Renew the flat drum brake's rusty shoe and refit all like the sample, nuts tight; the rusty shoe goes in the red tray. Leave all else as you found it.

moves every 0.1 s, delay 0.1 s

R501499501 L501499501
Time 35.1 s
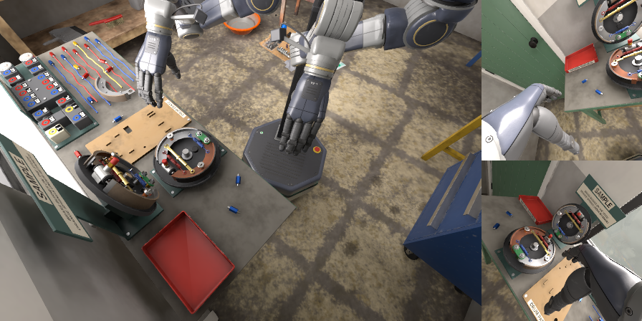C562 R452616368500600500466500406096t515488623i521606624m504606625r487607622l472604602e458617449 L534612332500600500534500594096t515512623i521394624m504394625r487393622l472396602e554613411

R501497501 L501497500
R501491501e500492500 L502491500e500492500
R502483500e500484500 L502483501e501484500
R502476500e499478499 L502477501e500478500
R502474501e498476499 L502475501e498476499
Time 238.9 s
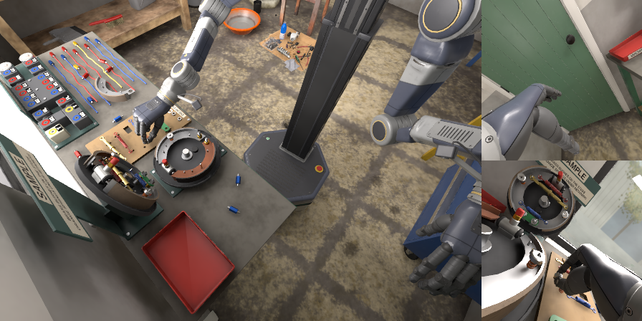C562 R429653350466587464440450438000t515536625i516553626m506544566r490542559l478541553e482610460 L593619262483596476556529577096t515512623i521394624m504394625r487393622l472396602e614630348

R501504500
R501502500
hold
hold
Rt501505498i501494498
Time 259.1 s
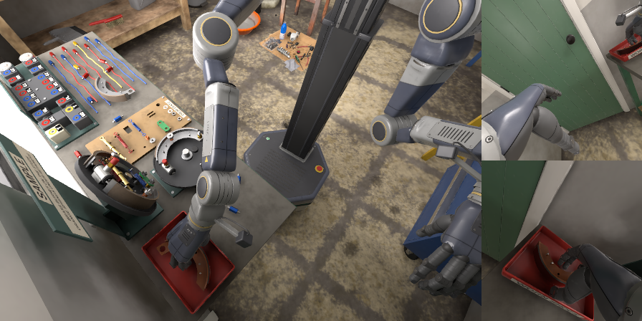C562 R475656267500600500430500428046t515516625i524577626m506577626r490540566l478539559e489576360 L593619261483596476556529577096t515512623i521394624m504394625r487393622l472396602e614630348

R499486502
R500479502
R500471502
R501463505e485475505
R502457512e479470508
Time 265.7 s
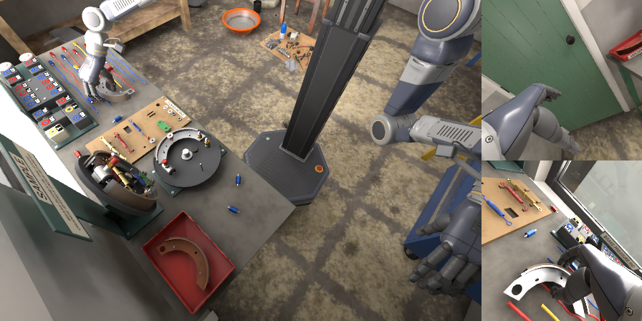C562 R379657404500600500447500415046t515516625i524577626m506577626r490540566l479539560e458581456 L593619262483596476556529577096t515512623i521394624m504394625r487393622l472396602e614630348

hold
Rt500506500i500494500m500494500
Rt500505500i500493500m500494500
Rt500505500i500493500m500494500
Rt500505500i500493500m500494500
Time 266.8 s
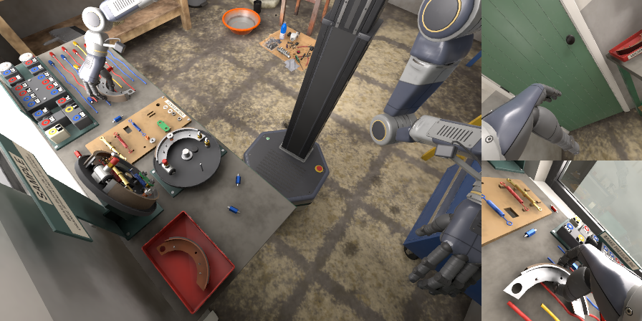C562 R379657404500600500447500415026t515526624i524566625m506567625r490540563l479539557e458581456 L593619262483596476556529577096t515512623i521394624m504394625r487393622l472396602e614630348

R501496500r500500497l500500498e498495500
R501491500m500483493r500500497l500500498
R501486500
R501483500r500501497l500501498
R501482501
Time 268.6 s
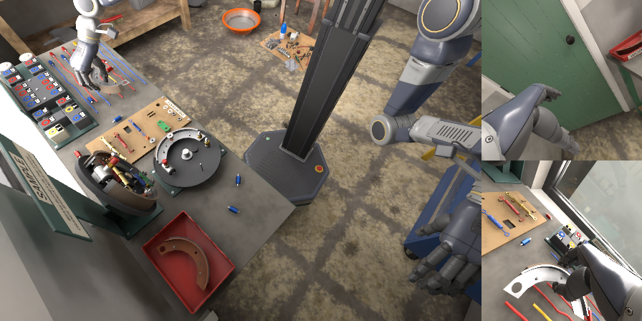C562 R379644404500600500447500415026t515526624i523566626m506566625r490542556l478542551e458573461 L593619262483596476556529577096t515512623i521394624m504394625r487393622l472396602e614630348

R516462490500497500500e503475511
R525469483500494500500e506480512
R532479478500489500500e504487508
R537489475500485500500e504494506
R540495472500484500500e502498503
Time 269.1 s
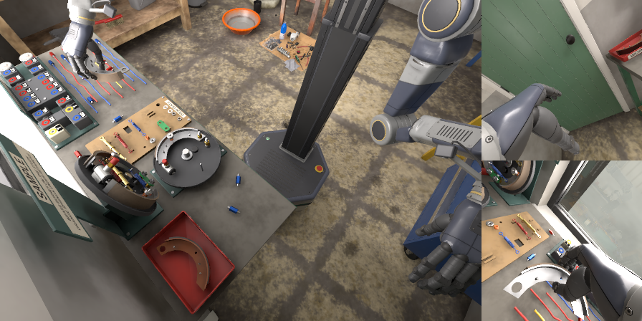C562 R389628398500600500455500411026t515526624i523566626m506566625r490542556l478542551e459561467 L593619262483596476556529577096t515512623i521394624m504394625r487393622l472396602e614630348

R543498470500485500500e501497502
R544499470500485500500e499498499 Le500500499
R544498470500485500500e498500497
R543497469500486500500e496499494
R544499470500486499500e495498493
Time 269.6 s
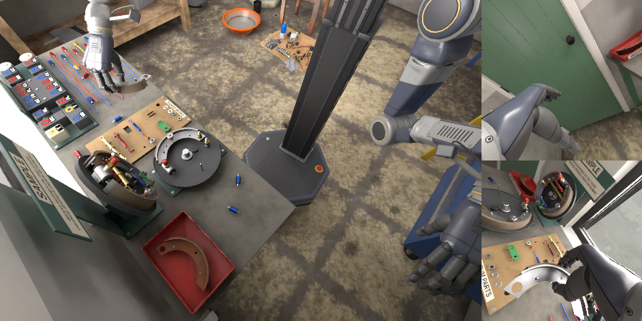C562 R411627382499600500483500402026t515526624i523566626m506566625r490542556l478542551e460560468 L593619262483596476556530577096t515512623i521394624m504394625r487393622l472396602e614630348

R544498470500485499500e493496490
R543498469500485500500e491497486
R543498469500484500500e490501483
R542498469499483500500e489503480
R540498469499483500500e488503476
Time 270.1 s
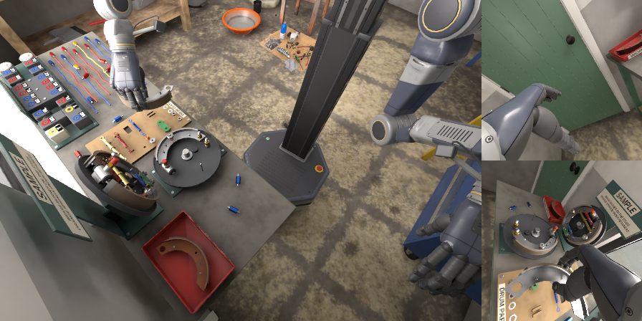C562 R435627365500600501511501401026t515526624i523566626m506566625r490542556l478542551e456559461 L593619262483596476556529577096t515512623i521394624m504394625r487393622l472396602e614630348

R538498468500483500500e487503472
R538498466500483500500e486501465
R538499465500484500500e487501461
R537498464500484500500e489504458
R536498463500483500500e491506454
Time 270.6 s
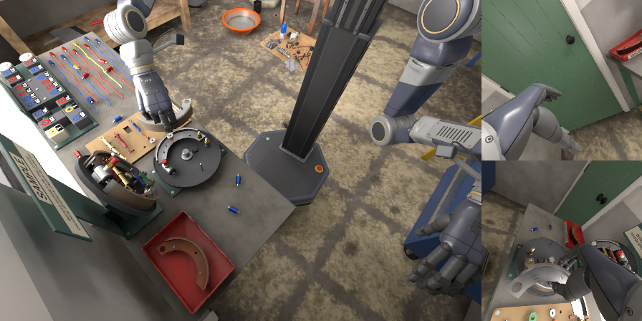C562 R456627347500600500542500409026t515526624i523566626m506566625r490542556l478542551e449560445 L593619262483596476556529577096t515512623i521394624m504394625r487393622l472396602e614630348

R534498463500482500500e494507452
R531498464500482500500e497505451
R526500470500483501500
R520502478500485501500
R513509485500491500500
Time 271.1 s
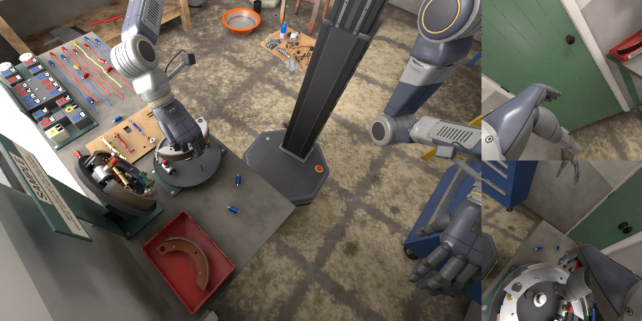C562 R473627328499600501569501428026t515526624i523566626m506566625r490542556l478542551e447563420 L593619261483596476556529578096t515512623i521394624m504394625r487393622l472396602e614631348

R509518491
R504519496
R501515499e502506496
R500511501
R501509501
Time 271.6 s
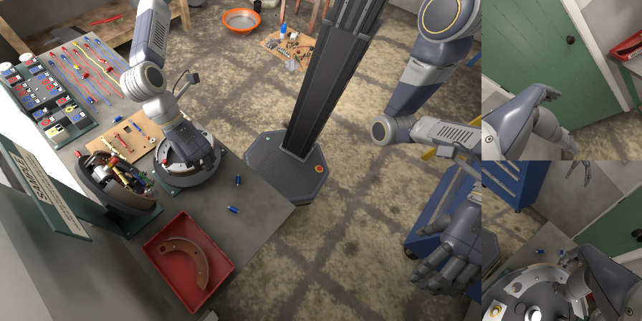C562 R477636322499600501575501434026t515526624i523566626m506566625r490542556l478542551e449569412 L593619261483596476556529577096t515512623i521394624m504394625r487393622l472396602e614630348

R501505501
hold
hold
R501498501500500501500
hold
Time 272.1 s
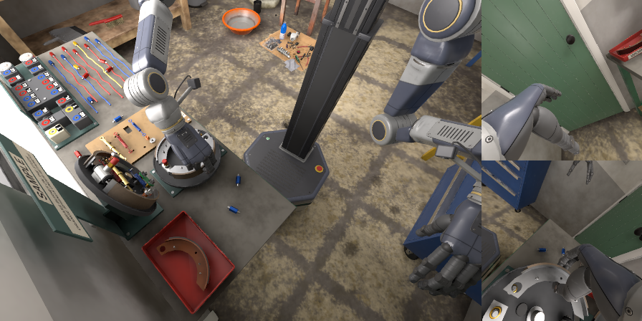C562 R477639322499600501575501433026t515526624i523566626m506566625r490542556l478542551e449571412 L593619261483596476556529577096t515512623i521394624m504394625r487393622l472396602e614630348

hold
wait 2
R501498502499500500500
hold
R501498503499500499500
R501499502499500499500
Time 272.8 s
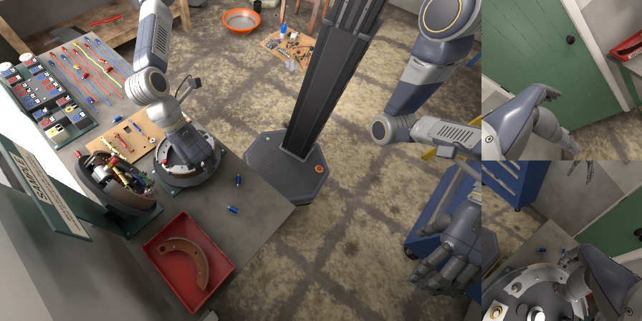C562 R477639323499600500575501434026t515526624i523566626m506566625r490542556l478542551e449570412 L593619261483596476556529577096t515512623i521394624m504394625r487393622l472396602e614630348

hold
R500500501
R500501501
R501502501
R501502501
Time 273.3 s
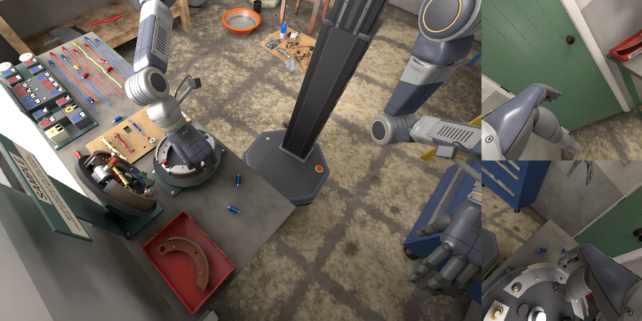C562 R477639323500600500575500434026t515526624i523566626m506566625r490542556l478542551e449572413 L593619261483596476556529577096t515512623i521394624m504394625r487393622l472396602e614630348

R501502501
R501503501
R501503501
R500503501t503534486r500501499
R500503501
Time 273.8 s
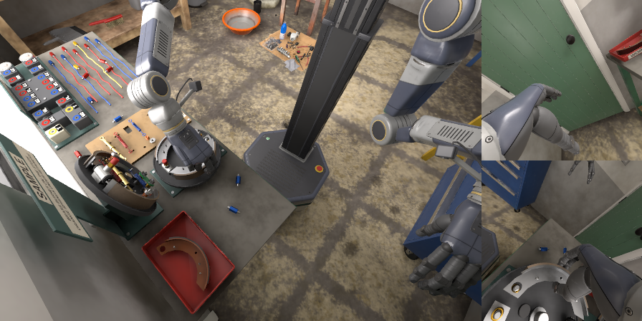C562 R477642323500600500575500434026t515526624i523566626m506566625r490542556l478542551e449573413 L593619261483596476556529577096t515512623i521394624m504394625r487393622l472396602e614630348

R501502501
R501501501
hold
R500500501
R501501501
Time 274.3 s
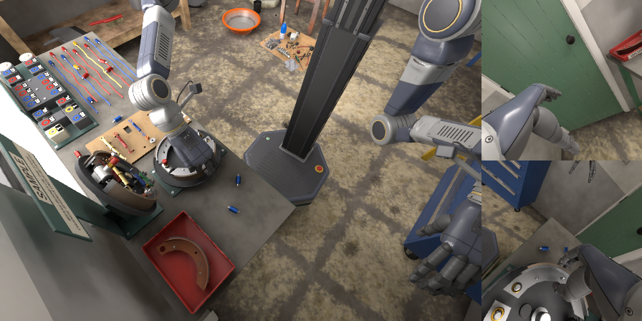C562 R477643323500600500575500434026t515526624i523566626m506566625r490543556l478542551e450574413 L593619261483596476556529577096t515512623i521394624m504394625r487393622l472396602e614630348

R501501501
hold
R500500501
hold
R501500501
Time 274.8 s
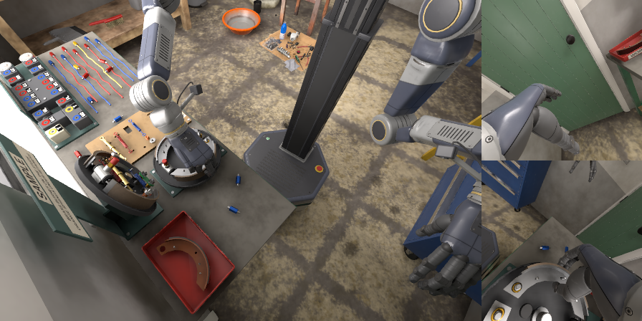C562 R477644323500600500575500434026t515526624i523566626m506566625r490543556l478542551e450575413 L593619261483596476556529577096t515512623i521394624m504394625r487393622l472396602e614630348

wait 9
R500499501
hold
hold
hold
R500499501
R500500501
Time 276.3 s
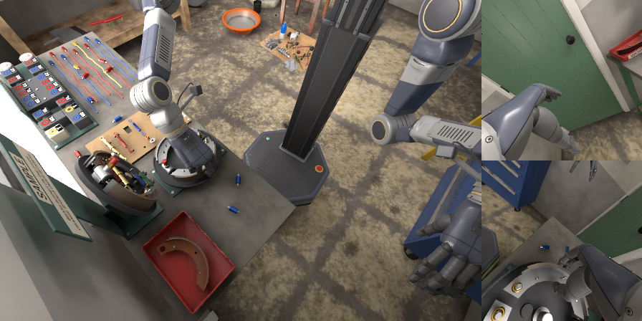C562 R477645323500600500575500434026t515526624i523566626m506566625r490543556l478542551e450575413 L593619261483596476556529577096t515512623i521394624m504394625r487393622l472396602e614630348

R501502501
R501502501
R501502501
R501502501e500499497
hold
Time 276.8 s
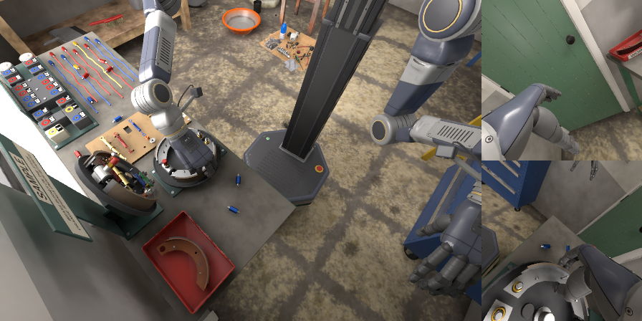C562 R477647323500600500575500434026t515526624i523566626m506566625r490543556l478542551e450576413 L593619261483596476556529577096t515512623i521394624m504394625r487393622l472396602e614630348

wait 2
R500499501t501518495i499490497m500491497
Rt501500500i500499500m500499500
Rt500499500i500502500m500501500
Rt500498500i500503500m500503500
Rt500497500i500504500m500504500
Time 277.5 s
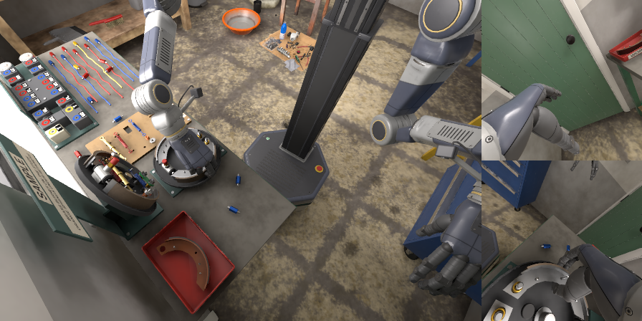C562 R477647323500600500575500434030t515523625i524568626m506568626r490543556l478542551e450576413 L593619262483596476556529577096t515512623i521394624m504394625r487393622l472396602e614630348

Rt500496500i500505500m500505500r500499502l500499501
Rt500497500i500503500m500503500r500497503l501497503
Rt500499500r500498506l501498505
Rt500501500r500499504
Rr500500503l500500502
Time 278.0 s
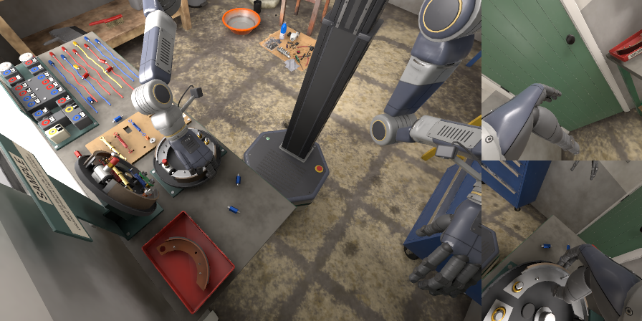C562 R477647323500600500575500434038t515520624i524573626m506573626r490540560l479539554e450576413 L593619262483596476556529577096t515512623i521394624m504394625r487393622l472396602e614630348

R501499500r500500502l500501503
R501498500r500500502
R501494501r500500502
R501489501r500500502l500500502
R500484501r500500502
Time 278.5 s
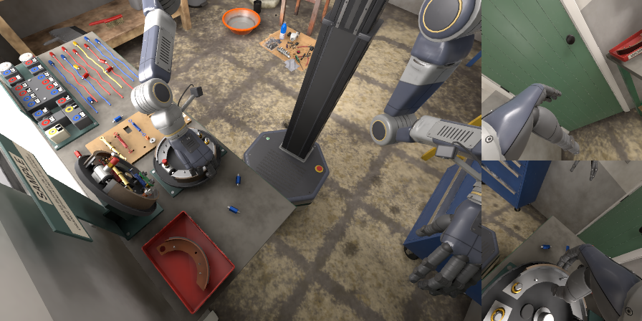C562 R477645323500600500575500434037t515521625i524573626m506573626r490540564l478540558e450575413 L593619261483596476556529577096t515512623i521394624m504394625r487393622l472396602e614630348

R500480501r500500502
R500477501l501499500e497486501
R501477501l501499500e497485500
R501481501
R501486501
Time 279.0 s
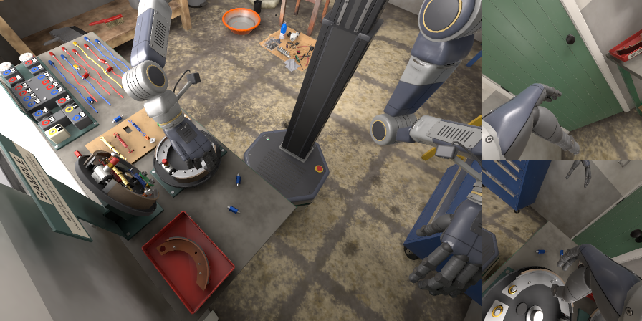C562 R477634323500600500575500434037t515521625i524573626m506573626r490540566l479539559e448569414 L593619262483596476556529577096t515512623i521394624m504394625r487393622l472396602e614630348

R500492501
R500496501
hold
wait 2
Rt500499500i500501500m500499499
Rt500492501i499510501m499491495
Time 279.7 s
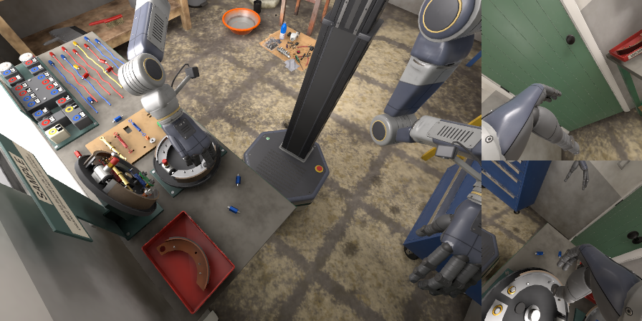C562 R477631323500600500575500434037t515521625i524573626m506573626r490540566l479539559e448567414 L593619262483596476556529577096t515512623i521394624m504394625r487393622l472396602e614630348

Rt500481501i496522501m499475477
Rt500472499i494527499m500474462
Rt500474498i494523497m501482458
Ri495512497m501494474
Ri497505498m500500487
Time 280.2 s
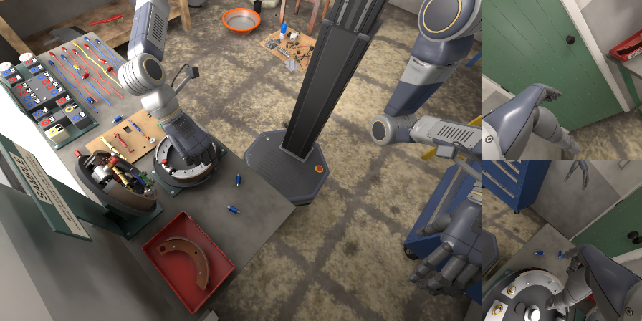C562 R477632323500600500575500434067t515492624i517603625m506544582r490540566l479539559e448567414 L593619262483596476556529577096t515512623i521394624m504394625r487393622l472396602e614630348

Rm500500495
hold
hold
R496496504500501500500t500513502i500494501
R491493507500503500500t500517500i500488501
